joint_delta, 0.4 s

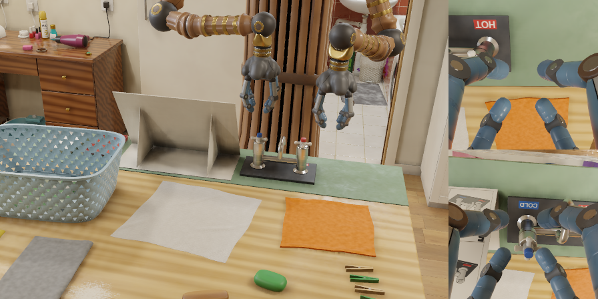R joints 33 42 -102 112 41 -98 24, 454 38 208, 1 1 -100, 57 82 1, 53, tips 0 -36 179, 36 0 179, 0 36 178, -36 0 179. L joints -88 -26 77 118 27 -108 -16, 500 297 207, 1 0 -100, -78 62 -1, 52, tips 0 36 179, 36 0 179, 0 -36 179, -36 0 179. Torso joints 619. Base. Camera 2168 461 899, -85 -27 -44, -32 95 2

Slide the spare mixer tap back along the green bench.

R524492473530494486514499t500501500i501500500m500501500r500501499 L521487502501514501482501t500501499i500500500m500500500r500500500 B500500500
